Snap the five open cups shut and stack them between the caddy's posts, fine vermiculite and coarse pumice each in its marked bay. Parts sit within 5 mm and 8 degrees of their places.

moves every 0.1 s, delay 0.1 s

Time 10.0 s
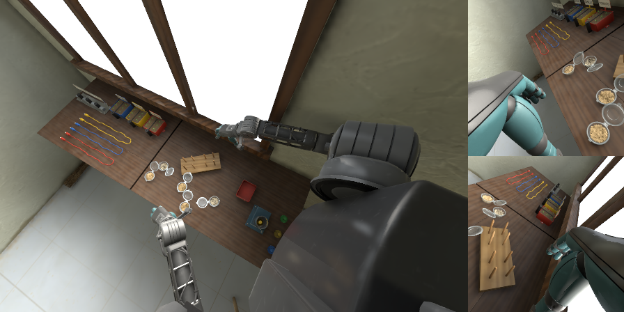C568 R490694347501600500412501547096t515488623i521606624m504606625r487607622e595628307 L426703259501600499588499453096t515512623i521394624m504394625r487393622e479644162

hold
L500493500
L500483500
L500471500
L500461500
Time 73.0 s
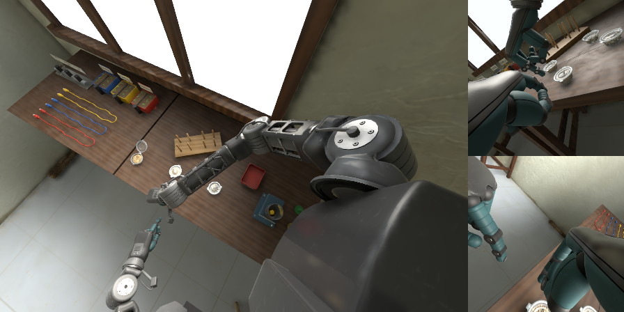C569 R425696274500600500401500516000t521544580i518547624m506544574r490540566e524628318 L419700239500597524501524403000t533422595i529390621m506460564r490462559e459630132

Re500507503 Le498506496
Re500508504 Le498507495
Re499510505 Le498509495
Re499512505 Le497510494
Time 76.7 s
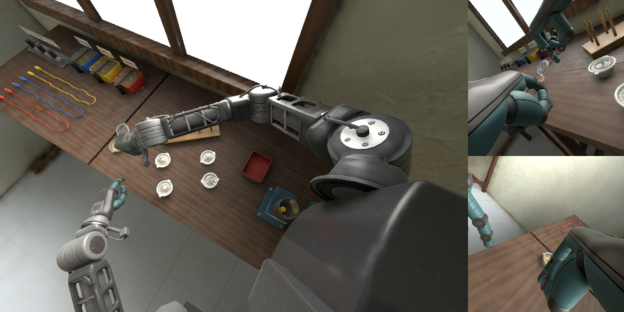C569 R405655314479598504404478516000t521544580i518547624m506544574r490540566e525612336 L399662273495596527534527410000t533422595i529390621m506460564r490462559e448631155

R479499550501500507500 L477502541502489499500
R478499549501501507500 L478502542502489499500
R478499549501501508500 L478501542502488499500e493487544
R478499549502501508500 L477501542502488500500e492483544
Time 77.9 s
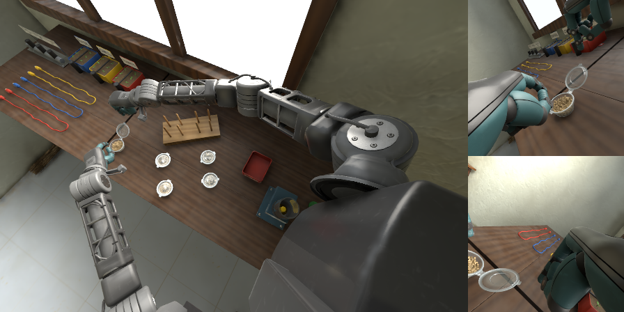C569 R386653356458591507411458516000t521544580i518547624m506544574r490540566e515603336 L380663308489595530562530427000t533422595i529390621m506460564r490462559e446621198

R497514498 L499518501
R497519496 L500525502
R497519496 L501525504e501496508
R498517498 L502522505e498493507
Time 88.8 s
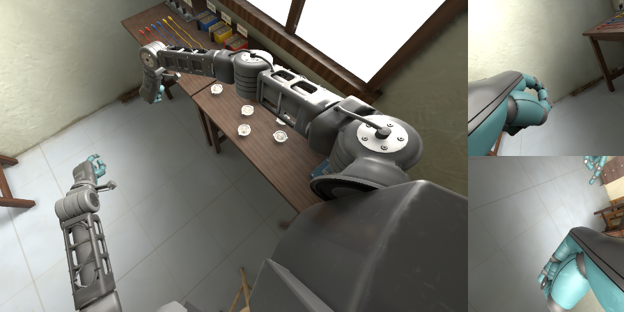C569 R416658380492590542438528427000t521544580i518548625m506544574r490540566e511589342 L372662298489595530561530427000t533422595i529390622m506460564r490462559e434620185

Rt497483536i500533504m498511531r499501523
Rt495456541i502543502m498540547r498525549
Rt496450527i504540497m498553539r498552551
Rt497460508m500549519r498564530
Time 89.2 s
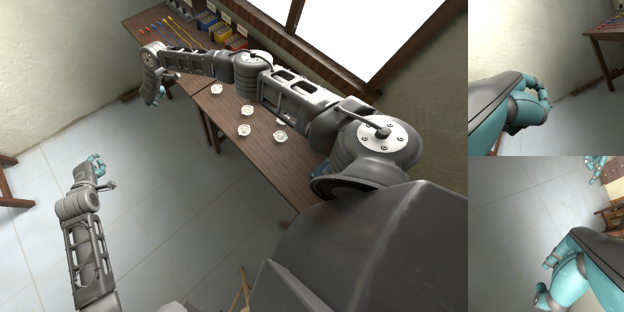C569 R416658380492590542438528427041t517518622i518582629m504565616r489549605e511589342 L372662298489595530561530427000t533422595i529390622m506460564r490462559e434620185

Rt499480498i503518496m500528503r499540508
Rm500513499r500521498
hold
Rr500505499
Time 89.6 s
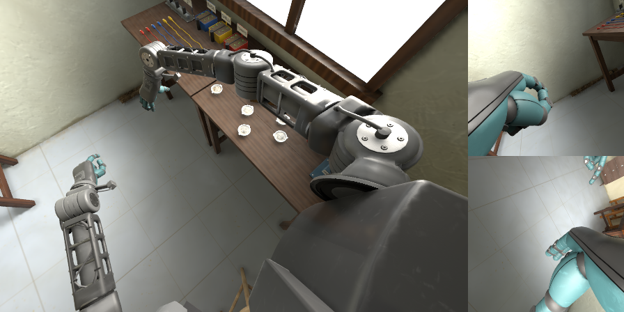C569 R416658380492590542438528427096t515489623i521603625m504605625r487604622e511589342 L372662298489595530561530427000t533422595i529390622m506460564r490462559e434620185

Rm500501500
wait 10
R507502506498505502500t500508502i500496501m500494501r500496500
R516505513495512504500t500510501i500489500m500487500r500488500
R529509522492520507500i500490500
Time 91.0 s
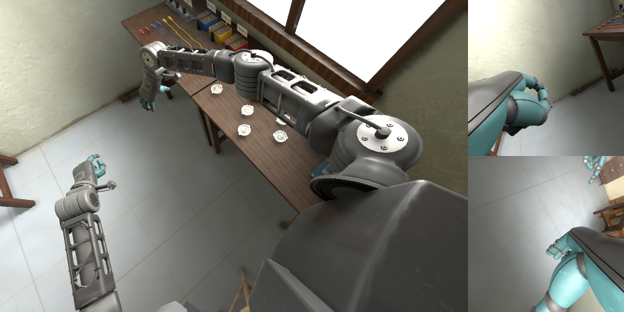C569 R417658381492591541436527428096t515489623i521603625m504605625r487606622e512589343 L372662297489595530561530427000t533422595i529390622m506460564r490462559e434620185

R537512527491525508500t500505500i500497499m500496500r500496500
R542513530490528509500m500499500r500497500
R541513530489530509500t500502500i500499500m500499500r500498500
R541513531489531507500i500498500e542500510
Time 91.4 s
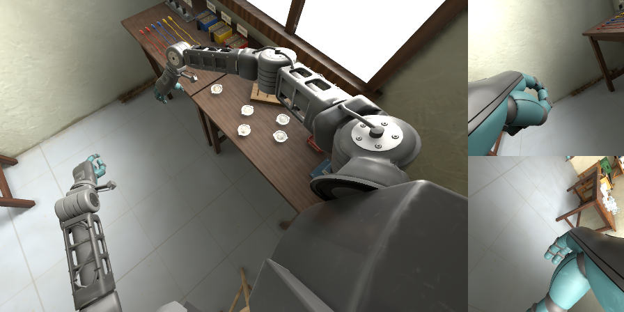C569 R431662391494594532413511452081t515499624i521595625m504595625r487596622e530593350 L372662298489595530561530427000t533422595i529390622m506460564r490462559e434620185

R541513531489530506500e536497508
R542514531489531505500
R542514531490531504500
R542514531490531503500 L500500500
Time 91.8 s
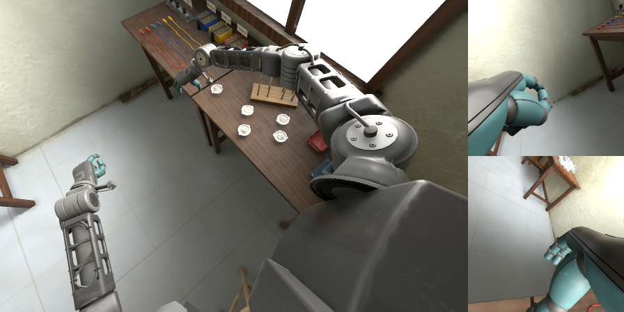C569 R449668403497598519400498494078t515500624i521593625m504594625r488594622e546593353 L372662298489595530561530427000t533422595i529390622m506460564r490462559e434620185

R541514531491532503500
R541514531491532501500
R539513528491530500500
R531510523493524500500
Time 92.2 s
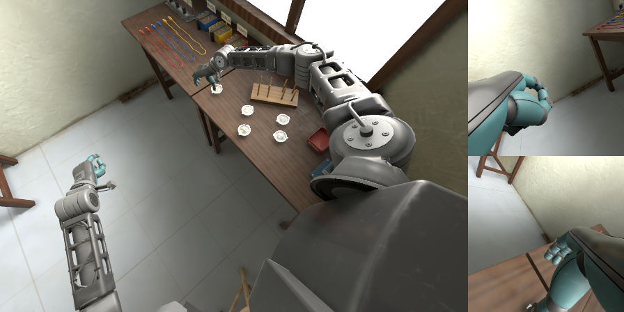C569 R467674415499600507408496540078t515500624i521593625m504594625r488594622e555591354 L372662298489595530561530427000t533422595i529390622m506460564r490462559e434620185

R522507517495517500500
R511504509498509499500
hold
hold
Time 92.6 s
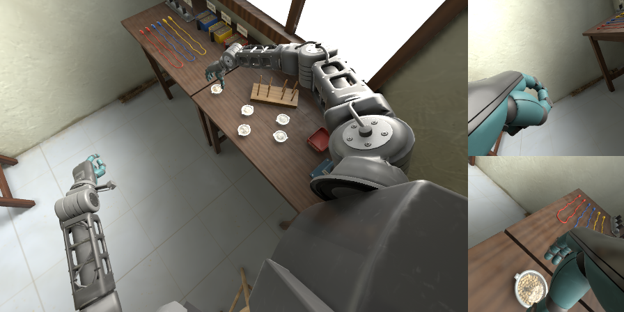C569 R477677422500600500422500562078t515500624i521593625m504594625r488594622e557591354 L372662298489595530561530427000t533422595i529390622m506460564r490462559e434620185

hold
hold
hold
R501509500
R501517501
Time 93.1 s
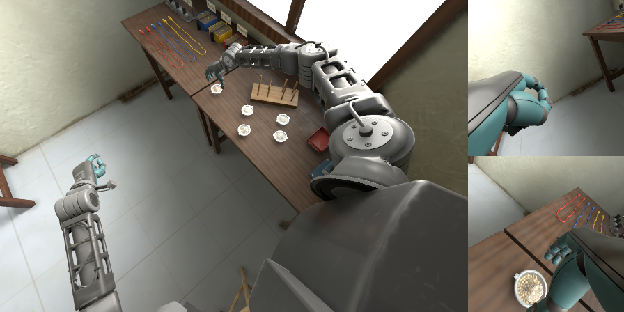C569 R477677422500600500422500562078t515500624i521593625m504594625r488594622e557591354 L372662298489595530561530427000t533422595i529390622m506460564r490462559e434620185

R501521501499500500500
R500520501
R500519501e489509496
R500517500e490507497
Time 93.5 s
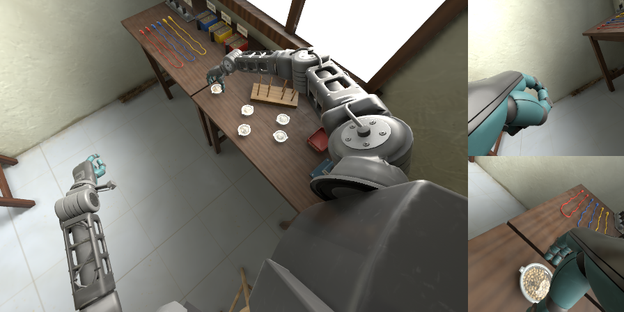C569 R477684423500600499422501562078t515500624i521593625m504594625r488594622e553596352 L372662298489595530561530427000t533422595i529390622m506460564r490462559e434620185

R500510500
R500504500
hold
hold
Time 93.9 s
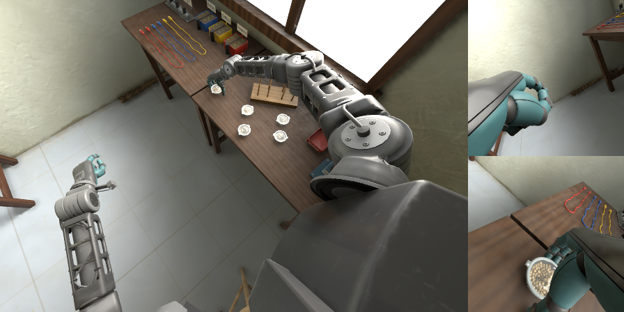C569 R477689423500600500422500562078t515500624i521593625m504594625r488594622e551598352 L372662298489595530561530427000t533422595i529390622m506460564r490462559e434620185

Rt501506500i500496500m500496500r500504500
Rt501509501
Rt501509501i500495501m500496500r500504499
Rt501507500i500495500m500496500r500504499
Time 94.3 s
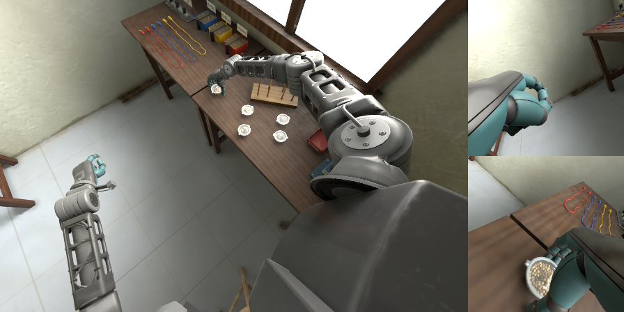C569 R477689423500600500422500562069t516506625i521590625m504590625r487597622e551598352 L372662298489595530561530427000t533422595i529390622m506460564r490462559e434620185

Rt500504500m500496500r500504499
Rt500503500i500495500r500504499
Rt500503500i500496500m500497500r500504499
Ri500496500m500497500
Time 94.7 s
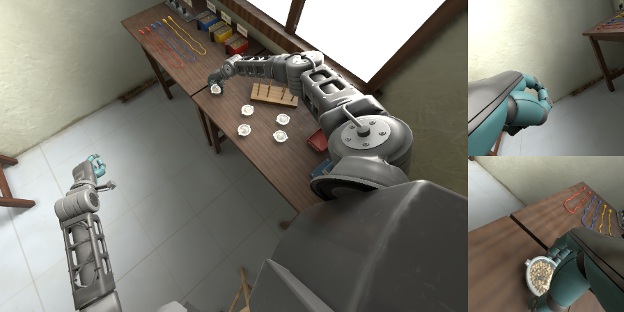C569 R477689423500600500422500562058t517512625i521584626m504586625r487602620e551598352 L372662298489595530561530427000t533422595i529390622m506460564r490462559e434620185

Ri500496500m500497500
Ri500496500m500497500
Ri500496500
Rt500499499i500496499m500497500
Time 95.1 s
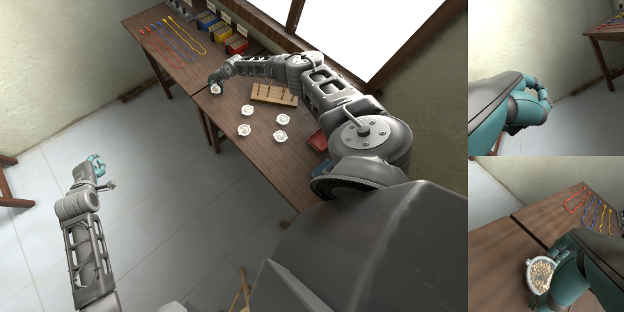C569 R477689423500600500422500562053t517513625i521580626m504582625r487604620e551598352 L372662298489595530561530427000t533422595i529390622m506460564r490462559e434620185

R500499500m500497500
R500491500i500497500m500497500
R500483500t500502500m500497500
R501479501m500497500
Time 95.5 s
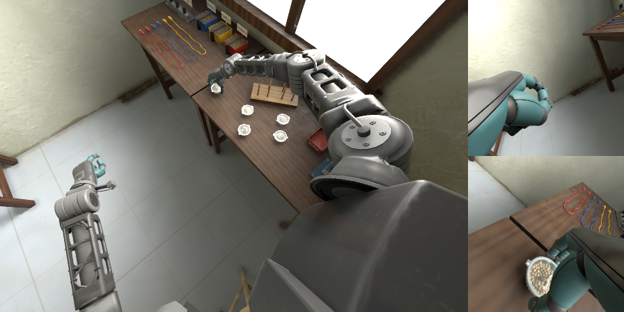C569 R477686423500600500422500562052t517511624i521578625m504579625r487604620e551597352 L372662297489595530561530427000t533422595i529390622m506460564r490462559e434620185

R501481500
R500488500
R500495500
hold
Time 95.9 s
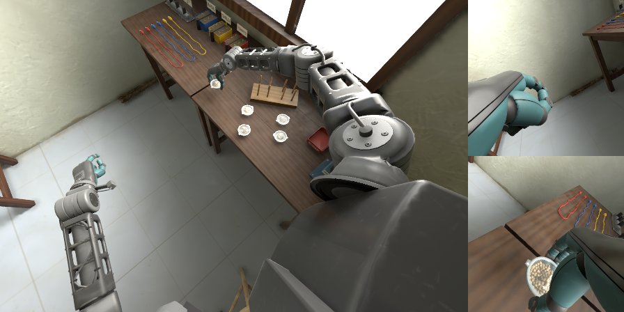C569 R477680423500600500422500562050t517512624i521578626m504577625r487604620e555592353 L372662298489595530561530427000t533422595i529390622m506460564r490462559e434620185

hold
R507493499500506500500
R515486498500512500500
R525479497500519500500
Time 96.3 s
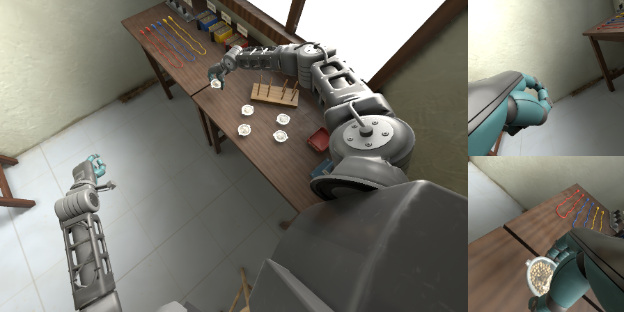C569 R479678422500600499425500567050t517512624i521578626m504577625r487604620e557591354 L372662297489595530561530427000t533422595i529390622m506460564r490462559e434620185

R530476496500524500500
R533476495500527500500
R534479495500528500500
R534482495500528500500
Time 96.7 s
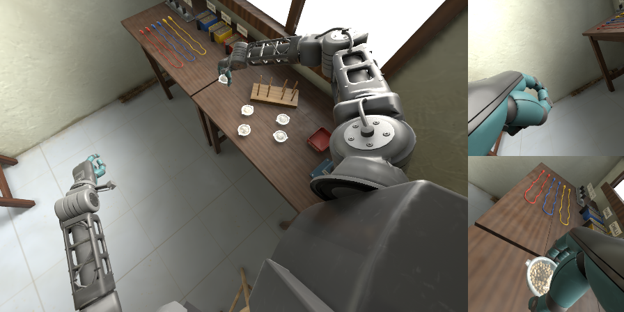C569 R491669420500600500452500588050t517512624i521578626m504577625r487604620e570582354 L372662298489595530561530427000t533422595i529390622m506460564r490462559e434620185

R534484495500528500500
R534485495499528500500
R535487495499528500500
R535489495500527500500
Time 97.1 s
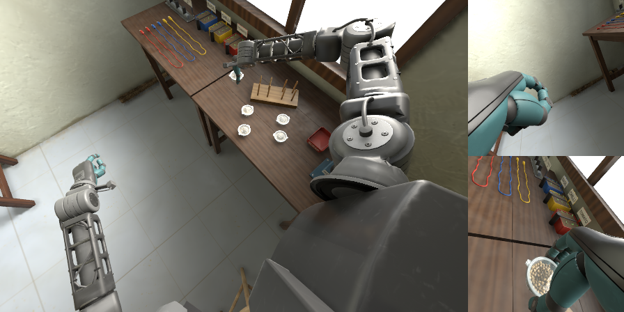C569 R506662418500600500490500600050t517512624i521578626m504577625r487604620e580576353 L372662298489595530561530427000t533422595i529390622m506460564r490462559e434620185

R534489495500527500500
R534490495499528500500
R534491496499528500500
R534492495499527499500
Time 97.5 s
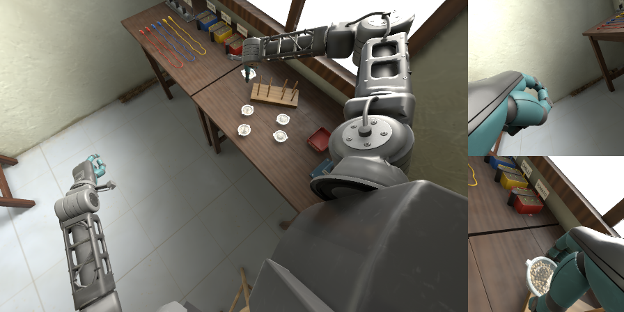C569 R520657416499600500530500595050t517512624i521578626m504577625r487604620e585571351 L372662298489595530561530427000t533422595i529390622m506460564r490462559e434620185

R534493495499527499500
R534494495500528500500
R534494495500528500500
R534495494499527500500
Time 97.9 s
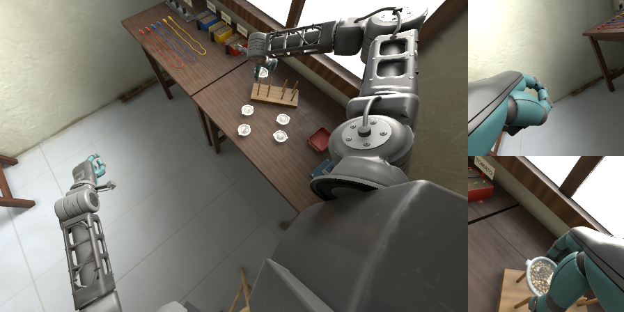C569 R535654413499600501565500576050t517512624i521578626m504577625r487604620e588569350 L372662298489595530561530427000t533422595i529390622m506460564r490462559e434620185

R535496495499527499500
R534498495499527499500
R534499495500527500500
R534500495500528500500
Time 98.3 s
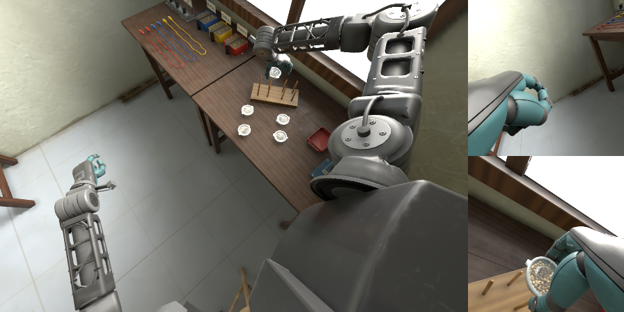C569 R549653411500600500589500545050t517512624i521578626m504577625r487604620e591566348 L372662298489595530561530427000t533422595i529390622m506460564r490462559e434620185

R535502495499528500500
R534506495499527500500
R533510495500526499500
R528511496500522499500
